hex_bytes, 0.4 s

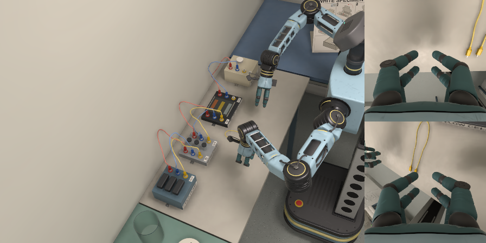R 186 1472 1278, -23 85 -48, 10 51 85, 25, tips 19 -21 131, 19 21 131, -19 21 131, -19 -21 131. L 86 1520 990, -4 100 2, 50 0 87, 25, tips 18 21 131, 19 -21 131, -19 -21 131, -19 21 131. Base. Camera 1615, -10 77 63, 99 13 0

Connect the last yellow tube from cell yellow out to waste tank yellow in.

7D25AFB1C3F47D89C3C5E8008008008008008008008008008008008007FE7FA801800800800C6C800800800800800800800800800800800800800800800
